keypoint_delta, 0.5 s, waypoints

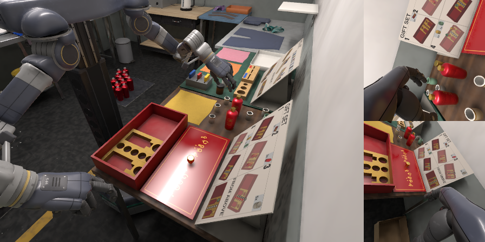R -222 430 199, 0 100 0, 93 0 37, 96, tips 15 -12 123, 23 106 124, 6 106 125, -10 40 66, -21 39 60. L 194 450 754, 43 88 18, -58 12 80, 68, tips 15 -6 124, 24 -89 125, 6 -88 125, -10 -40 66, -21 -39 60. Base. Camera 631, 0 66 75, 100 0 0

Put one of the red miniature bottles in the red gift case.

R501499500t500500500i500500500r500500500l500500500 L435574428610433510548445471t500501500i500500500m500500500r500500500l499500500 B500500500
